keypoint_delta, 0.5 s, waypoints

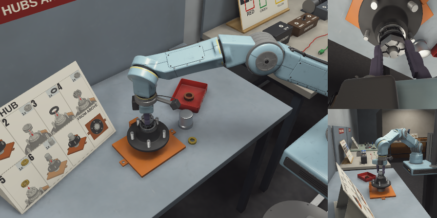R -54 737 721, 0 100 -1, -4 1 100, 35. Base. Camera 1755, 0 69 72, 100 0 0

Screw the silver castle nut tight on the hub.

R484502509480501545522500456 B500500500
